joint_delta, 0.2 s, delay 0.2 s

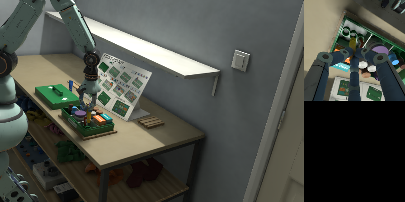R joints 31 16 127 8 31 -125, 311 -190 135, 0 1 -100, 5 100 1, 3, tips 0 -11 147, 6 4 146, -8 5 146. Torso joints 285. Base. Camera -406 -1406 779, 63 68 -38, 77 -63 14

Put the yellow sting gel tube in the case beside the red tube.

R498528504507468494497t500509496i497492497m500495499 B500500500
